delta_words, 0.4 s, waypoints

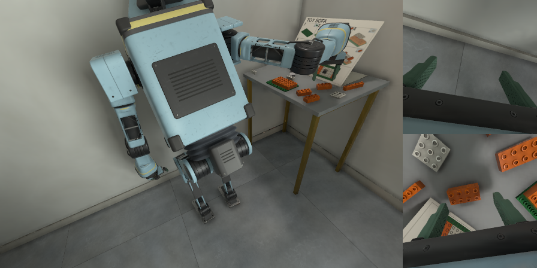R 551 471 894, -2 100 1, -98 -2 18, 78. L -497 1015 841, -1 84 54, 91 -21 35, 110. Base. Camera 1251, -11 63 77, 98 18 0

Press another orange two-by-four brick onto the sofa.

R right 9 down 14 near 3 cw 2 L right 0 B500500500
